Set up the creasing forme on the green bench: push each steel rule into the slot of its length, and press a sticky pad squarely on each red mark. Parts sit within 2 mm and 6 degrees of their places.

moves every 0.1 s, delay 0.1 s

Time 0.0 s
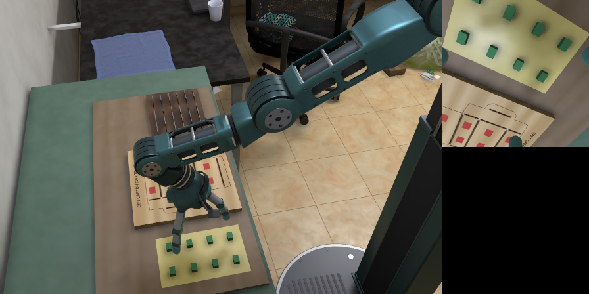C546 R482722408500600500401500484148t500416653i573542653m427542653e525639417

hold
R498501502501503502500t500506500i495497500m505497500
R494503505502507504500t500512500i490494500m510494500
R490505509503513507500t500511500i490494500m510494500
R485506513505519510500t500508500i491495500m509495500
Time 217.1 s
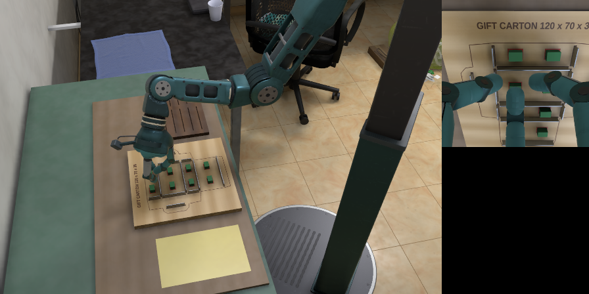C546 R458727452500600500531500595019t500475652i522513652m503498643e527678483

R499500500
R501499500m482510508
R510496502t500494500i504503500m470517509
R522494504t500489500i509505500m469518507
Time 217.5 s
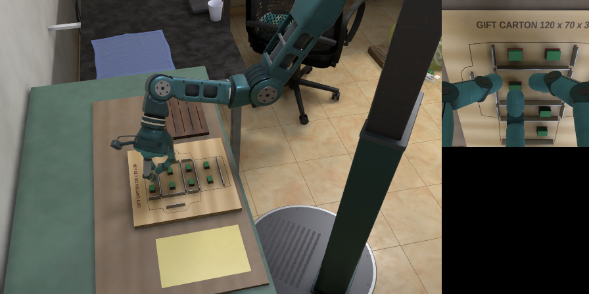C546 R458727452500600500531500595022t500475652i522513652m494503647e527678483

R534490506t500485500i513508500m475514503
R542487507500499500500t500488500i511506500m485509501
R546486507
R546487508
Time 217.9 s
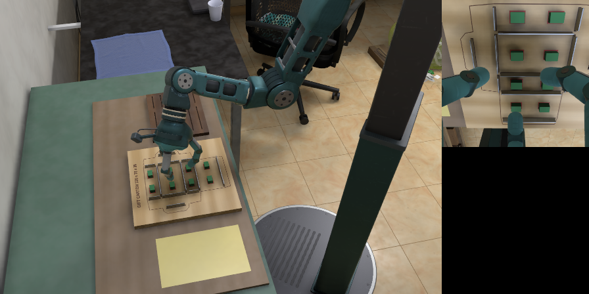C546 R472722454499600500530500595065t500459652i535520652m465520652e538683485

R546487508500500499500
R546487507
R542487507
R538489506
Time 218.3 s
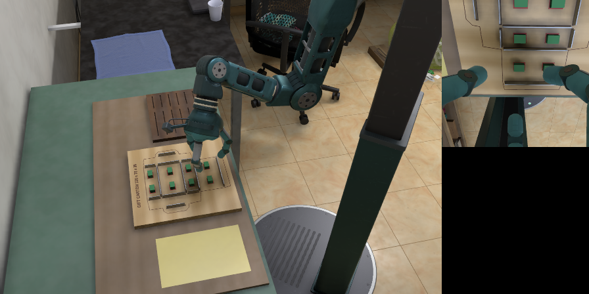C546 R494716458499600500530500595068t500457652i537521652m463521652e557687489

R528492505
R519495503
R509497501
hold
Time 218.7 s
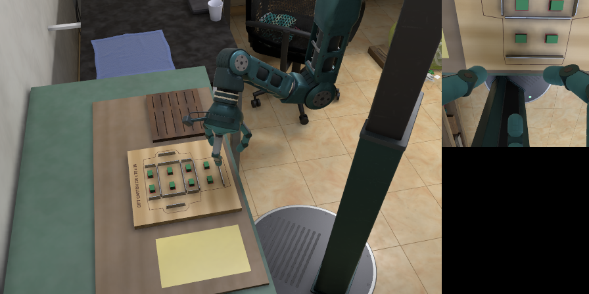C546 R502713459499600500530500595068t500457652i537521652m463521652e563688491

hold
hold
hold
hold
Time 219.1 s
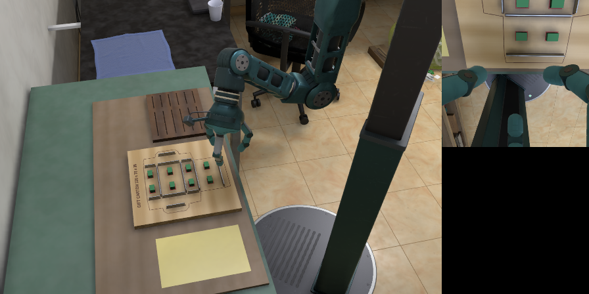C546 R503713459500600500530500595068t500457652i537521652m463521652e564688491

hold
hold
hold
hold
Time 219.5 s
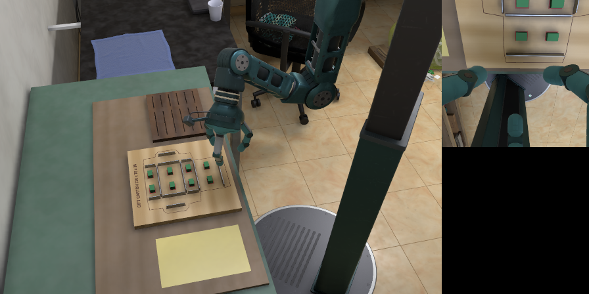C546 R503713459500600500530500595068t500457652i537521652m463521652e563688491

hold
hold
hold
hold
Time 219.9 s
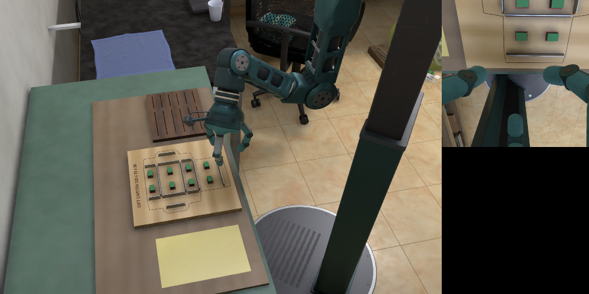C546 R502713459500600500530500595068t500457652i537521652m463521652e563688491

done
